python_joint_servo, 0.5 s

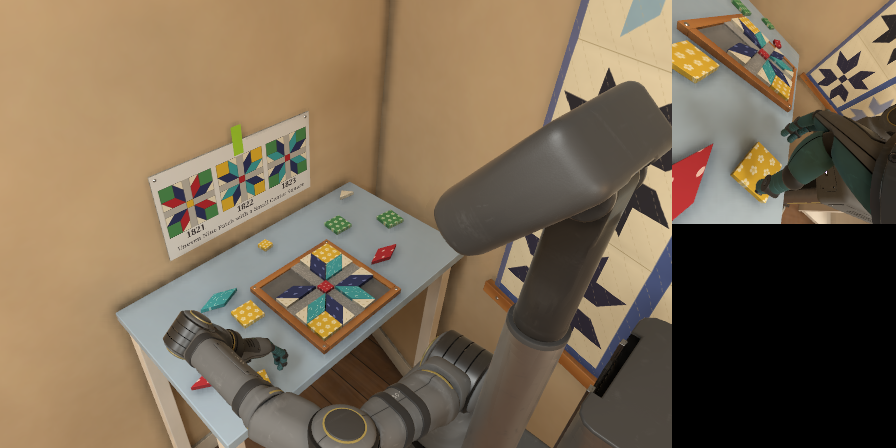R joints -94 75 -85 95 39 95 106, 370 181 868, 0 -1 -100, -28 -96 1, 66, tips 12 0 105, 18 78 106, 3 79 105. Torso joints 489. Base. Camera -133 481 1691, 55 -55 -63, -70 -71 1
arm.servo_j([-1.634, 1.305, -1.490, 1.657, 0.680, 1.659, 1.856])
arm.gripper.move(0.066)
arm.move_thumb(0.012, 0.000, 0.105)
arm.move_index(0.018, 0.078, 0.106)
arm.move_middle(0.003, 0.079, 0.105)
torso.move(0.489)
base.move(0.000, 0.000, 0.000)

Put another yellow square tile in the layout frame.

arm.servo_j([-1.619, 1.318, -1.460, 1.606, 0.719, 1.682, 1.919])
arm.move_index(0.018, 0.079, 0.106)
